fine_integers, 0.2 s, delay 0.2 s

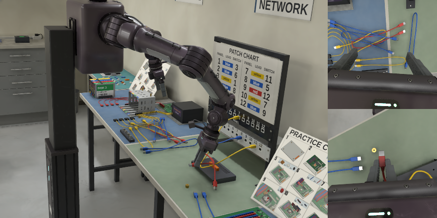R 374 -326 101, -32 12 -94, 35 94 0, 13. L 445 197 258, 25 -5 -97, -18 -98 0, 110. Base. Camera -387 -1567 805, 41 85 -31, 91 -42 4
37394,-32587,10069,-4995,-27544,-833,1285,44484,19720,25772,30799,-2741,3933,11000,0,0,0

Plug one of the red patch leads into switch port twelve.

36968,-35326,11333,-8992,-26172,-1809,0,44478,19694,25789,30800,-2741,3932,11000,17,-1,2
